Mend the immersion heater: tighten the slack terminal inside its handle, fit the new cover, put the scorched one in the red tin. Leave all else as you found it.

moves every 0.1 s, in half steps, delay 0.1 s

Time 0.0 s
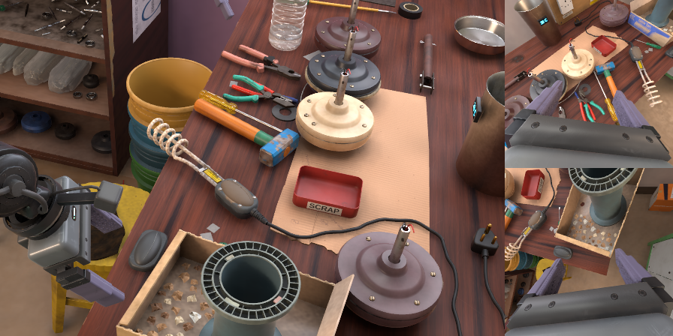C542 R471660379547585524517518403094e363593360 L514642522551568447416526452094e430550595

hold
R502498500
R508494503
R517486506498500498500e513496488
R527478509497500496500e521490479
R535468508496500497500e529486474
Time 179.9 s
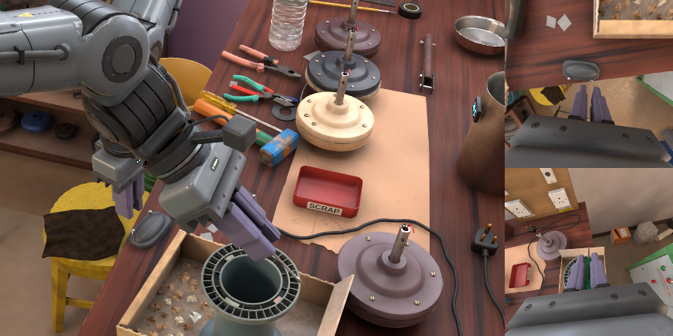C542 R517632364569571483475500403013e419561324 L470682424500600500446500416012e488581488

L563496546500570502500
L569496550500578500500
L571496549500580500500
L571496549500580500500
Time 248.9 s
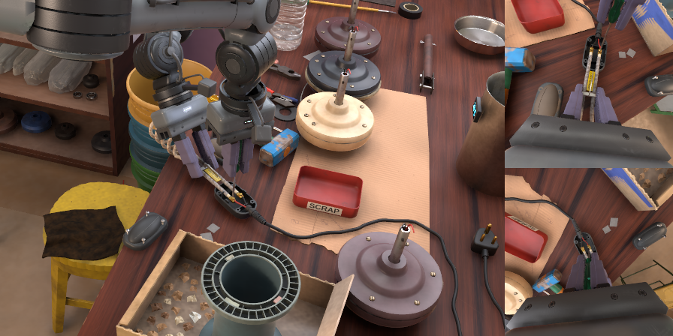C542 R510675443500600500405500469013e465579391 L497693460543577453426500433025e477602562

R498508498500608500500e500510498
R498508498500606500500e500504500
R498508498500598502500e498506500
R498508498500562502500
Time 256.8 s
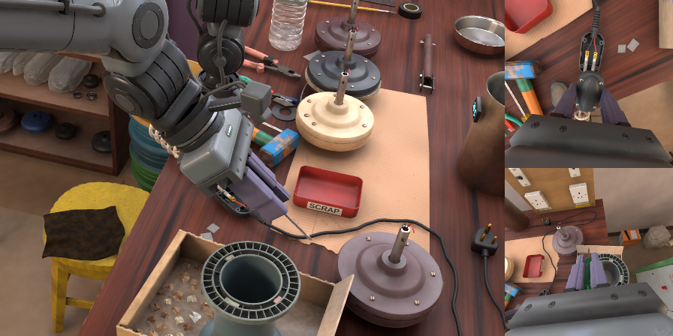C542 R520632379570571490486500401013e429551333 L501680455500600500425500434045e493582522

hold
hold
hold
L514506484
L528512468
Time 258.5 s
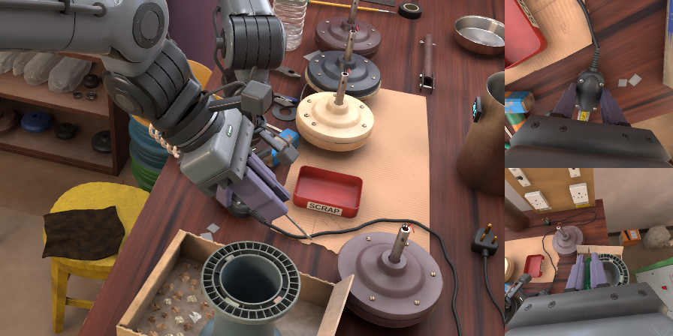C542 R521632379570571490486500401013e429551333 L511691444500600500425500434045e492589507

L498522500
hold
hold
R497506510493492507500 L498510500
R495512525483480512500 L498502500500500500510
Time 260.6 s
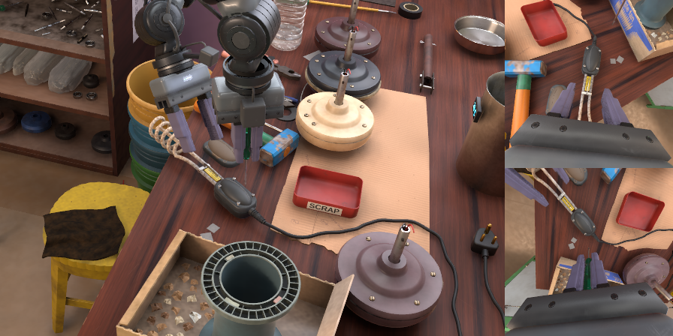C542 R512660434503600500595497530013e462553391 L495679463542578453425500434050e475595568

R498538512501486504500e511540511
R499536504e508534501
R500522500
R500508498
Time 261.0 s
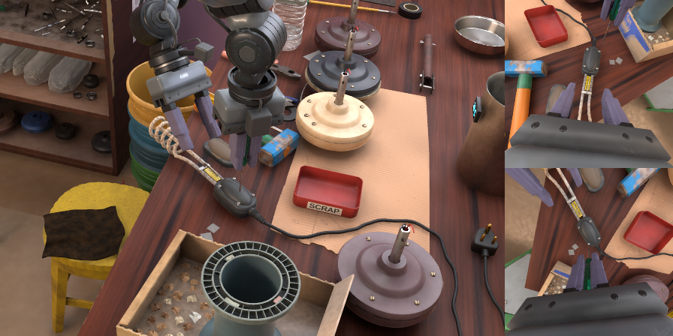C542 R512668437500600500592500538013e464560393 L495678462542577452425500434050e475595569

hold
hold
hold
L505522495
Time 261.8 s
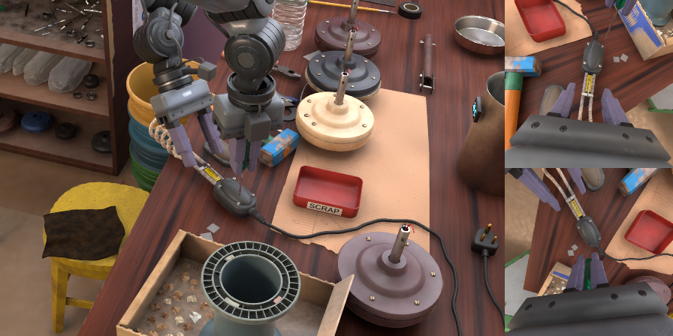C542 R512668437500600500592500538013e464559393 L497688460542577452425500434050e476599566

L502534498
L500518500
hold
hold
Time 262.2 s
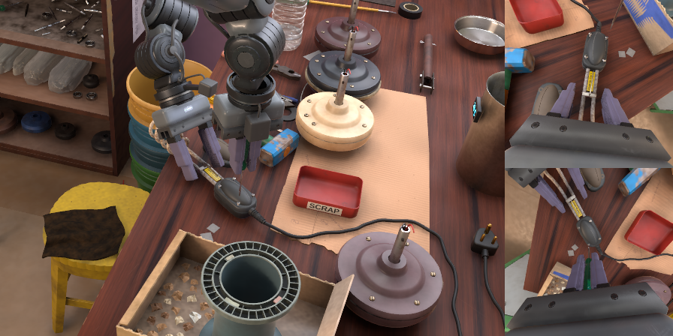C542 R512668437500600500592500538013e464559393 L497694460542577452425500434050e476603563

L498500500500500500460
L498500500500500500460
L500500500500500500460
hold
L500500500500500500460
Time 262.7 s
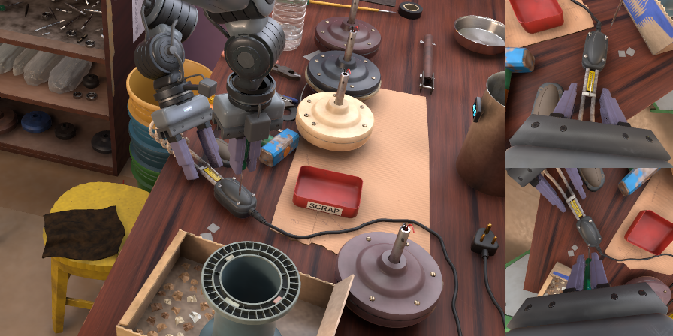C542 R512668437500600500592500538013e464559393 L497694460542577452425500434030e476604563

L500500500500500500470
hold
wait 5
R500512500
R500524500
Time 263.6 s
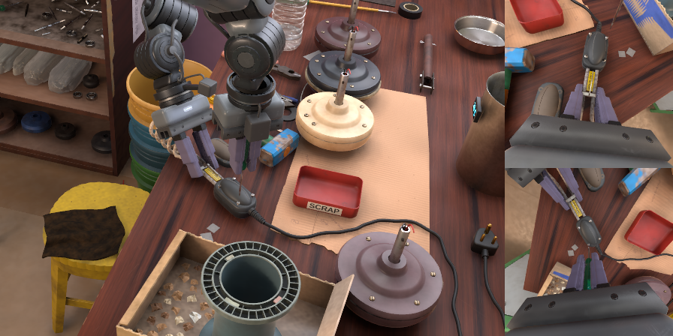C542 R512668437500600500592500538013e464560393 L497694460542577452425500434025e476604563

R500518502
R500504502
hold
hold
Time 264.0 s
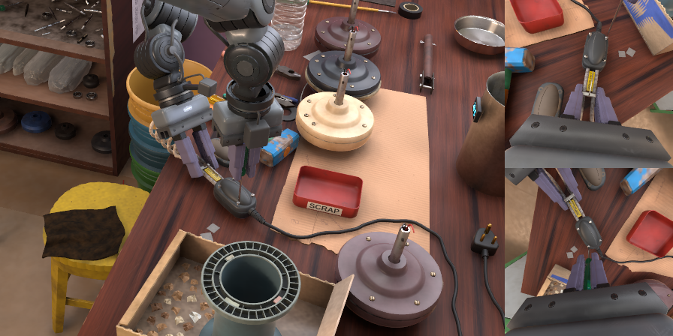C542 R512671437500600500592500538013e464562393 L497694460542577452425500434025e476604563

hold
R500506500
R500512500500506500500
R500510500500544500500
R498506500500586500500
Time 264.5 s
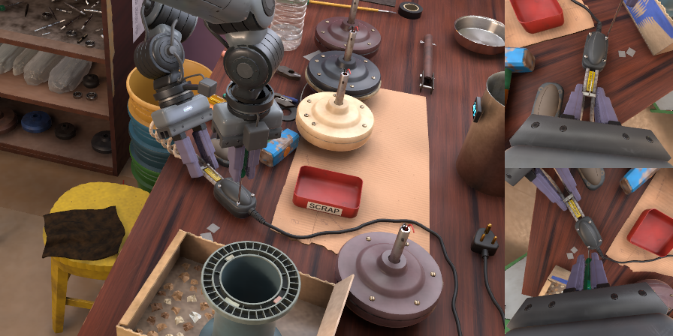C542 R512672437500600500597500525013e465564393 L497694460543577452425500434025e476604563

R498506500500604500500
R498506500500606500500
R498506500502606500500
R498506500502608500500
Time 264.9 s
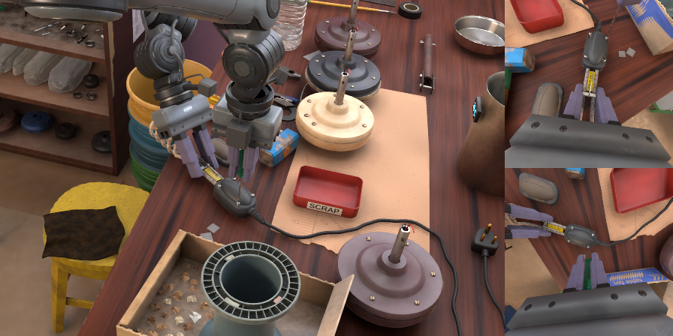C542 R512672437500600499590499457013e465569390 L497694460542577452425500434025e476604563

R498506500502608502500
R498506500502608500500
R498506500502608500500e499518496
R500506502502608502500e500508500 Le503496496
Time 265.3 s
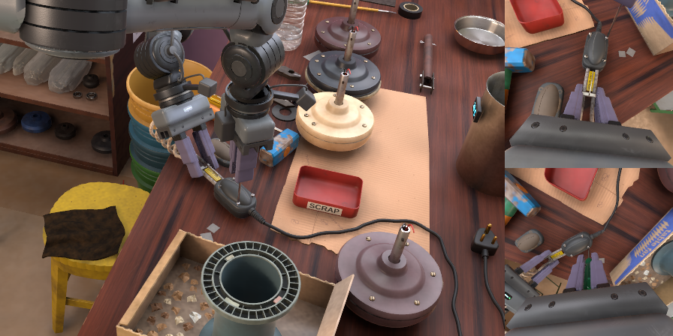C542 R511672437500600500531500405013e465576387 L497694460543577452425500434025e476604563

R500508502500608500500e498506502
R498506500500606500500e500502498
R498506500500608498500
R500506502500608500500e500504502
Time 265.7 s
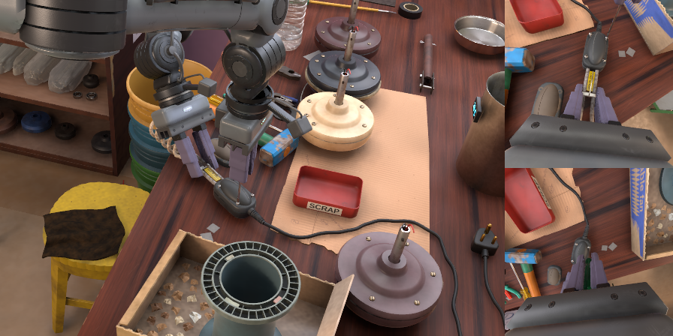C542 R512672437500600500442500418013e465577387 L497694460542577452425500434025e476603563

R500506502500608500500e501494506
R500506502500606500500e498504502
R500506500502606500500e501506496
R500506500502608500500e499506496 Le500502498
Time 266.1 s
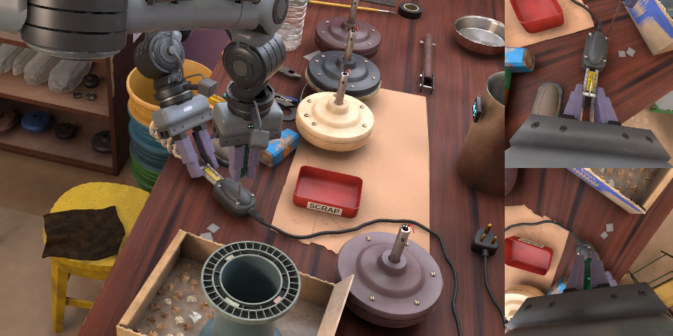C542 R512672437500600500401500486013e465576387 L497694460542577452425500434025e476603563

R500508502500608500500e502506500
R500506502500606498500e500504500 Le500504502
R500506502500606498500e502502498
R500508500502606498500e499504494
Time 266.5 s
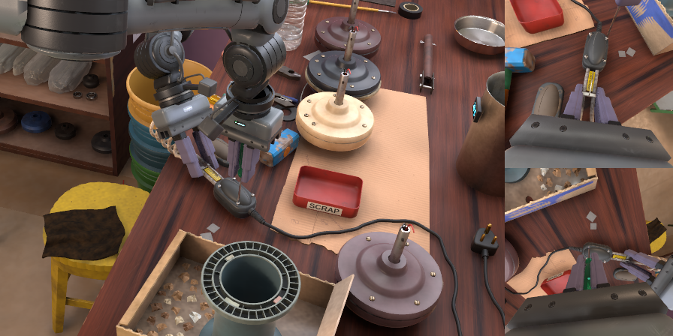C542 R512672437500600499422500563013e465576388 L497694460542577452425500434025e476604563

R500506500502606500500e501502496
R500506500502600500500e499504496
R500506500500562500500
hold
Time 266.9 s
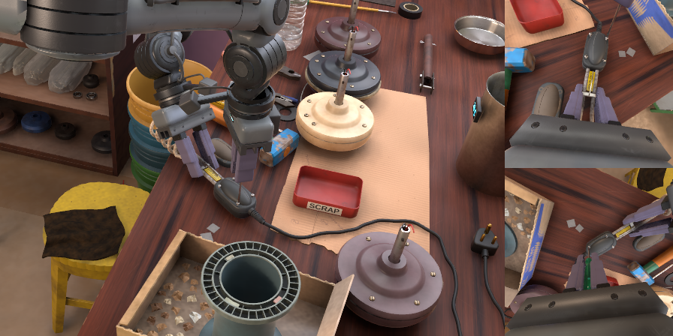C542 R512672437500600500478500598013e465577387 L497694460542577452425500434025e476603563

hold
hold
R500500500
R500494500500494498500
R500494500500456500500
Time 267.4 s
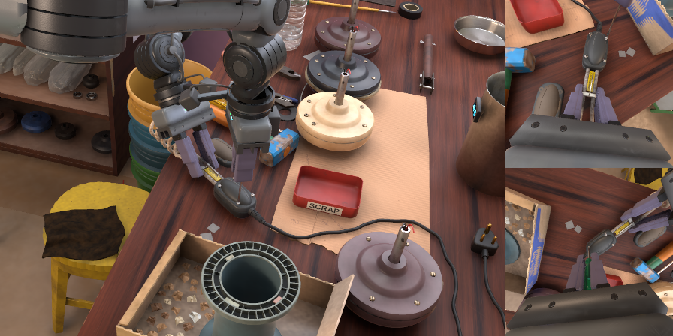C542 R512672437500600500479500598013e465577387 L497694460542577452425500434025e476603563

R500496500500414500500e501470506
R500498502500396500500
R500498500500394500500
R500500500500394500500
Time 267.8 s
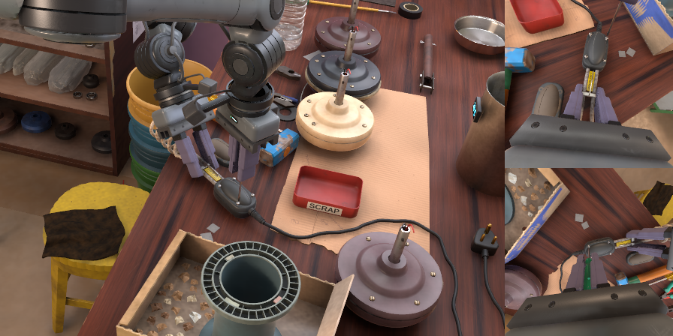C542 R512672437500600500424500566013e465571389 L497694460542577452425500434025e476603563

R500500500500394500500e498466514
R500500500500396500500
R500498498500396500500
R500498498500394500500e497480510
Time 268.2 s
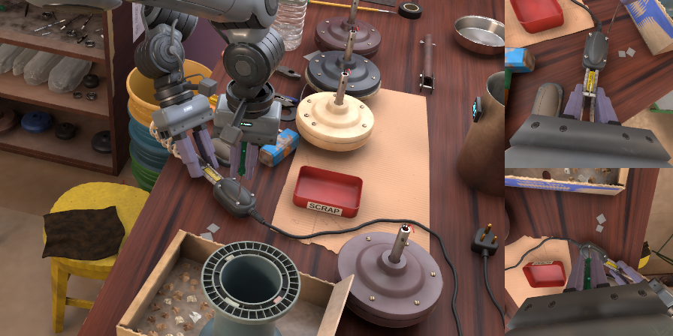C542 R512672437500600500400500490013e465564392 L497694460542577452425500434025e476603563

R500500500500394500500e499490504
R498500500500394500500e500498502
R500500500500394500500e500498500
R500502500500394500500e500500500
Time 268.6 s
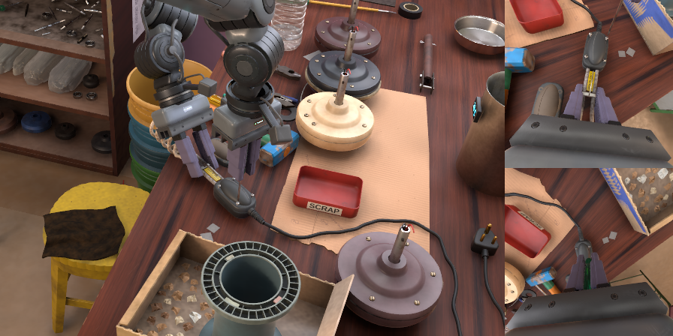C542 R511671437500600500439500421013e464562393 L497694460542577452425500434025e476603563

R500500500500394500500e500500500
R500500500500394500500e500500500
R500500500500394500500e500502498
R500500498500394500500e500500498
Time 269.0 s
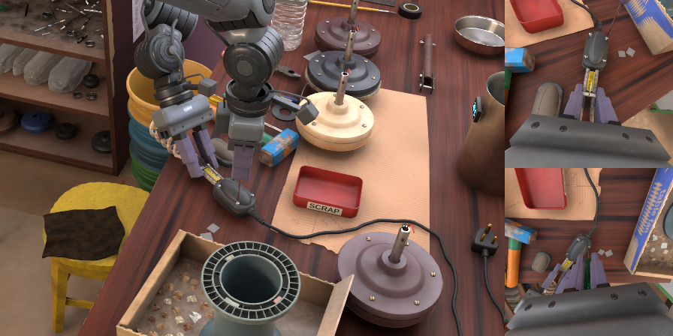C542 R511672437500600500516500401013e465563393 L497694460542577452425500434025e476603563

R500500498500394500500e499500496
R502500500500394500500e500500498
R502500500500394500500e500500502
R502500500500394500500e500498502
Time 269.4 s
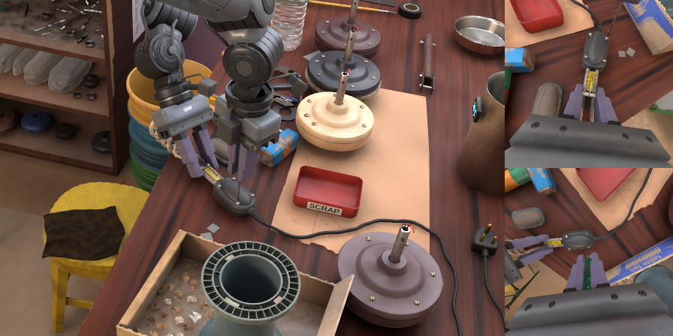C542 R512672437500600500583500445013e464562393 L497694460542577452425500434025e476603563

R500500500500394500500e500500500
R500500500500394500500e500500500
R500500500500402500500e500500502
R500506500500440500500
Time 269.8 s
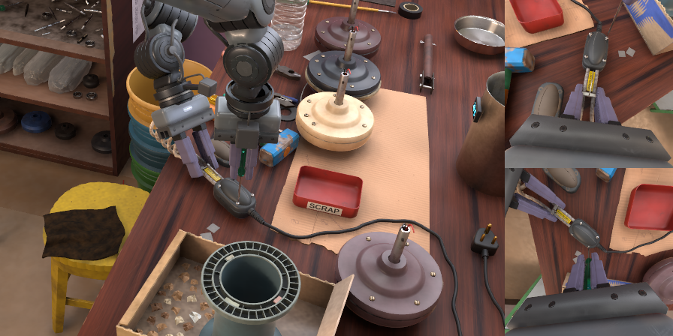C542 R512672437500600500599500512013e465562393 L497694460542577452425500434025e476603563

R500512500500488500500e502514500
R500508500500542500500e504534483
R500506500500586500500e504538481
R500506500500604500500
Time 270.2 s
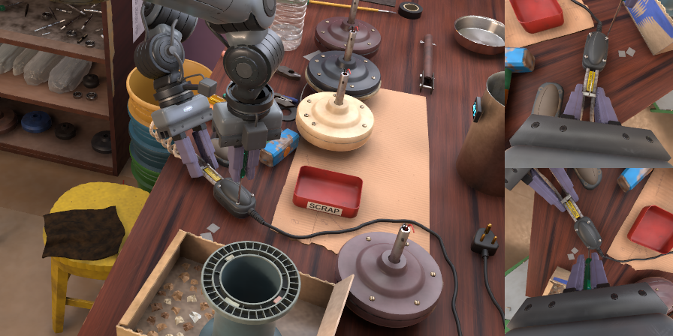C542 R512672437500600500599500516013e465567391 L497694460542577452425500434025e476603563

R500506500500608500500
R500506500502610500500
R498506500502610500500e502528482
R498506500502608500500
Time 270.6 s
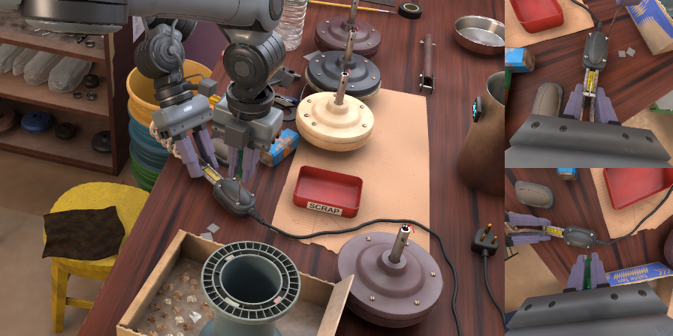C542 R512673437500600500580500439013e465573388 L497694460542577452425500434025e476603563

R498506500500608500500
R500506502500610500500e500512500
R500506502502610500500e502502498
R500506502502610500500e499510494
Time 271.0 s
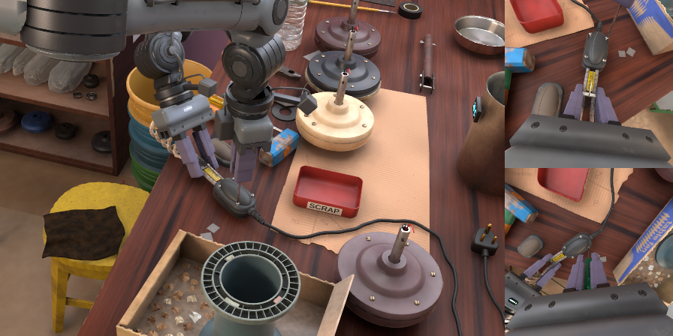C542 R512673437499600500511500401013e465576387 L497694460542577452425500434025e476603563

R500506502500608500500e500508500
R500506502500608500500e500506500
R500506502500610498500e500506498
R500506502502610498500e499502494
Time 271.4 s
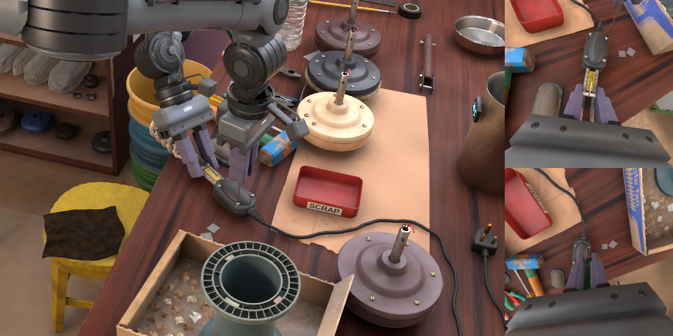C542 R512673437499600499435499424013e465577387 L497694460542577452425500434025e476603563

R500506502502608500500e497502496
R500506500500610500500e502502500
R500506500500610500500e500502500
R500506500500608500500e500504500
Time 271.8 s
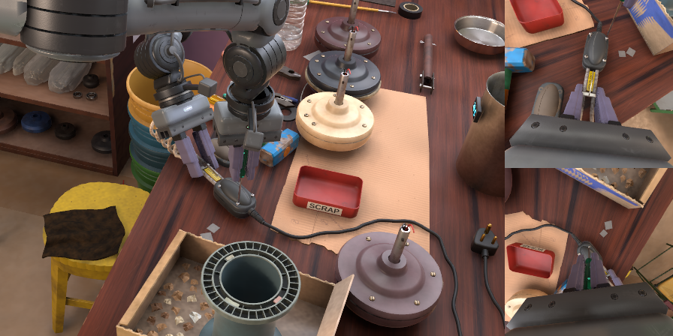C542 R512673437500600500400500496013e465577387 L497694460542577452425500434025e476604563

R500506500500608500500e498504500
R500506500500610500500e498508498
R500506500500610498500e502506498
R500506500502610500500e501500496
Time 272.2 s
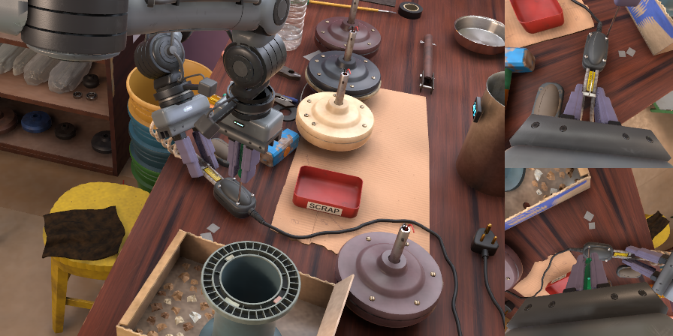C542 R512673437500600500422500562013e465577388 L497694460542577452425500434025e476603563

R500506500502602500500
R500506500500564498500e499512496
hold
R500506500502506500500
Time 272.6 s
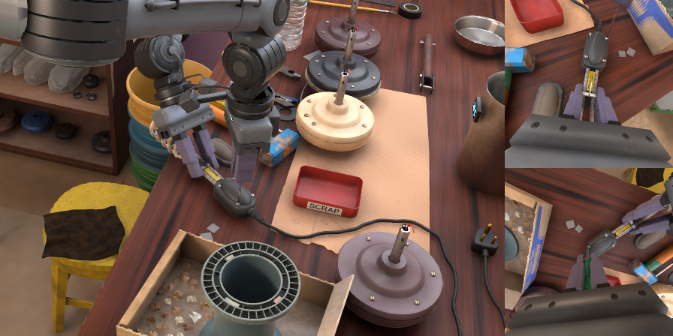C542 R512673437500600499478501598013e465578387 L497694460542577452425500434025e476603563

hold
hold
R500500502
R500494502500494500500
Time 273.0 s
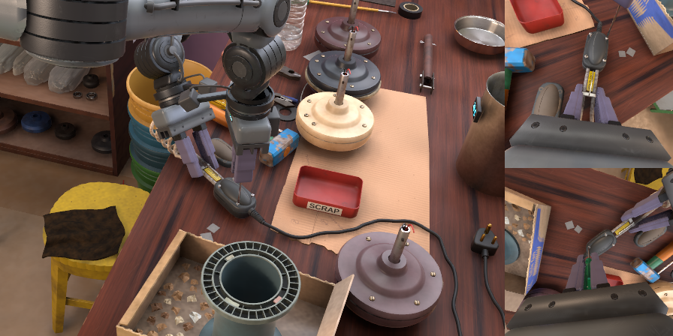C542 R512673437500600500479500598013e465578387 L497694460542577452425500434025e476603563

R500494500500456500500
R500496500500416500500e503470504
R500498500500398500500
R500498500500394500500
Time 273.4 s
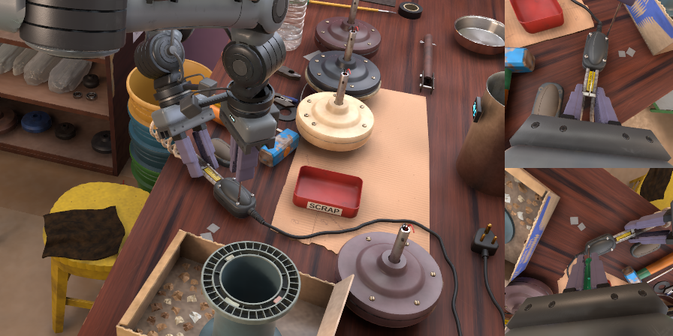C542 R512672437500600500440500580013e465573388 L497694460542577452425500434025e476603563

R500500500500394500500e499470510
R500500500500394500500
R502500500500394500500
R500500498500396500500e496464519
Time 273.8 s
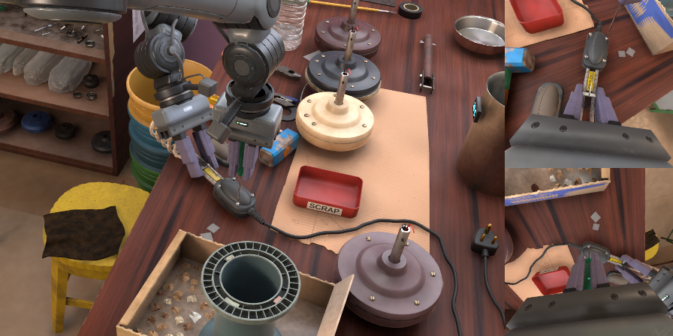C542 R512672437500600500401500510013e465567391 L497694460542577452425500434025e476603563

R498500500500396500500e498474512
R500498500500394500500e499490504
R502500500500394500500e498494502
R500500498500394500500e500500500
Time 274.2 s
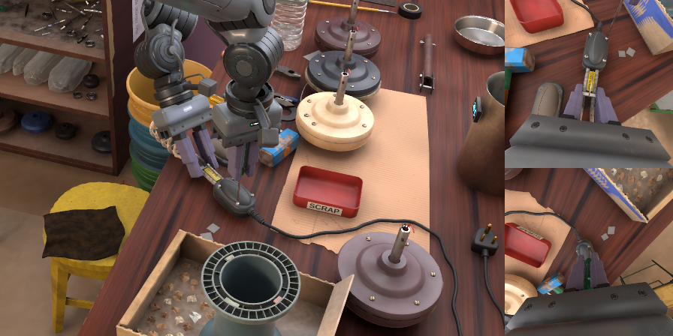C542 R512672437500600500424500435013e464563393 L497694460542577452425500434025e476603563

R500500500500394500500e500498498
R500500500500394500500e500498500
R500500500500394500500e500500498
R500500500500394500500e499502496
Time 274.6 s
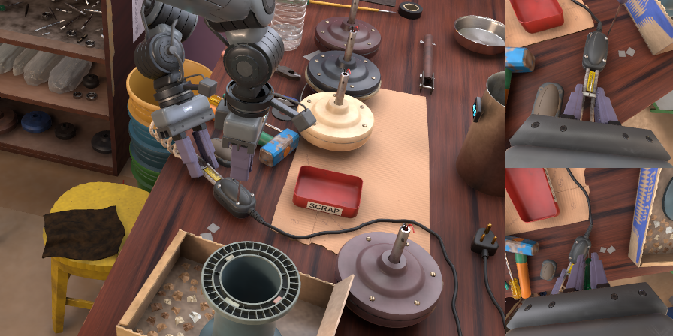C542 R511672437500600500496500400013e465563393 L497694460542577452425500434025e476603563

R500500500500394500500e500502498
R500500500500394500500e500500498
R502500498500394500500e500498500
R502500498500394500500e500498502
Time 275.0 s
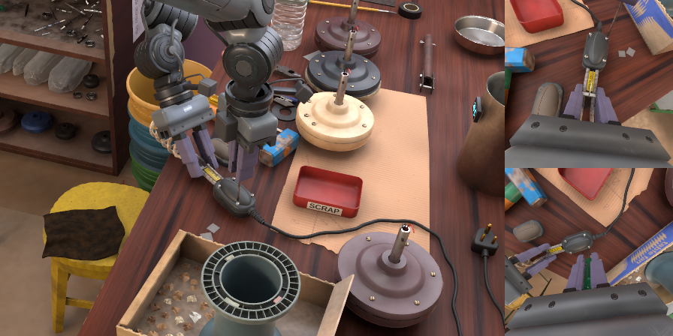C542 R511672437500600500562500422013e465563393 L497694460542577452425500434025e476603563

R502500500500394500500e500500500
R500500500500394500500e500500500
R500500500500394500500e500498502
R500500500500402500500e500500502
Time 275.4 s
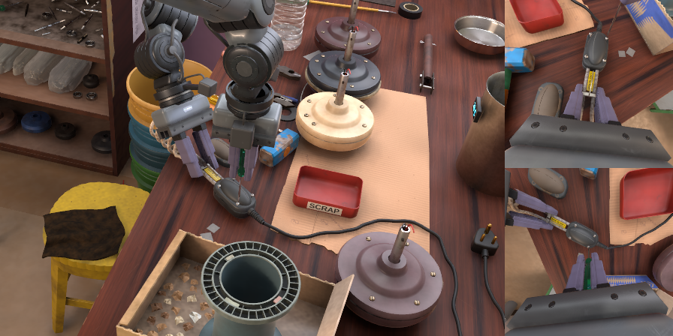C542 R512672437500600500600500492013e464563393 L497694460542577452425500434025e476603563

R500506500500440500500
R500512500500486500500
R500508500500542500500
R500506502500586500500
